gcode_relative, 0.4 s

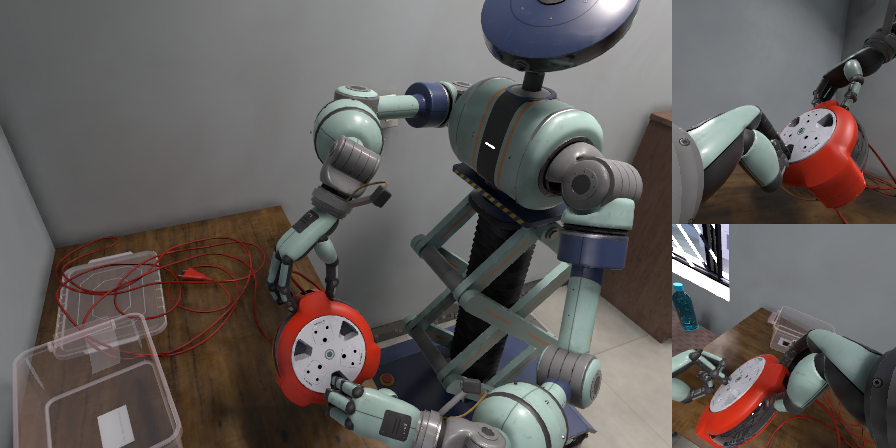R 606 220 217, -3 23 -97, 100 9 -1, 49, tips 19 15 124, 21 78 126, 3 80 126, -13 73 122. L 597 315 114, 33 -86 -38, -79 -3 -61, 0, tips 21 -44 80, 18 -47 124, 6 -43 74, -10 -40 66. Camera 754 716 708, -30 -77 -57, -93 36 1

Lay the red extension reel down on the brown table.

T1 G91 G1 X0.0 Y0.0 Z0.0 A0.0 B0.0 C0.0 S34.1
T2 G91 G1 X4.6 Y-0.1 Z0.1
